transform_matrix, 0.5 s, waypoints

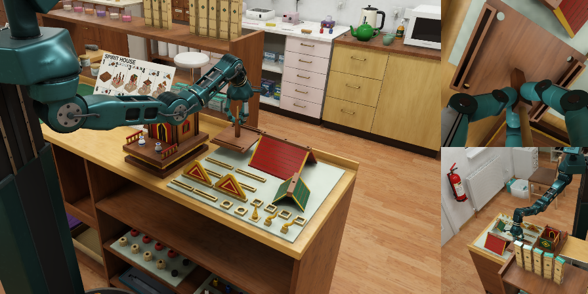R 451 532 1000, 0 1 -100, -37 -93 0, 8, tips 0 -6 151, 14 8 152, -13 8 152. Base. Camera 641 -768 1627, -17 85 -50, 98 20 2
matrix: 0.928 -0.373 -0.003 0.451 -0.373 -0.928 0.006 0.532 -0.006 -0.005 -1.000 1.000; gripper: 0.008; thumb: 0.000 -0.006 0.151; index: 0.014 0.008 0.152; middle: -0.013 0.008 0.152
base: 0.000 0.000 0.000

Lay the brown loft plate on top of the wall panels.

matrix: 0.939 -0.345 -0.005 0.434 -0.345 -0.939 0.003 0.502 -0.006 -0.001 -1.000 1.110; gripper: 0.000; thumb: 0.000 0.003 0.146; index: 0.000 0.000 0.144; middle: 0.001 0.000 0.144
